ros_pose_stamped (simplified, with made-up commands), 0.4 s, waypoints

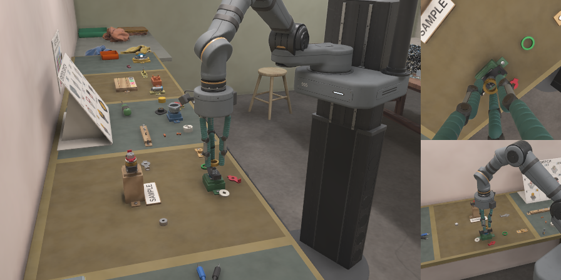R 599 28 82, 0 0 -100, -45 -89 0, 27. Base. Camera 1226 772 562, -58 -71 -40, -77 64 0
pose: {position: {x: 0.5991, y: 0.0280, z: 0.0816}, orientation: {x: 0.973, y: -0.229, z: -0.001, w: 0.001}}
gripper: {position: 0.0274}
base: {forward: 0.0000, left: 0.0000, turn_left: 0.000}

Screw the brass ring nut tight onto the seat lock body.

pose: {position: {x: 0.5991, y: 0.0279, z: 0.0711}, orientation: {x: 0.973, y: -0.229, z: -0.001, w: 0.000}}
gripper: {position: 0.0200}
base: {forward: -0.0001, left: -0.0001, turn_left: 0.000}
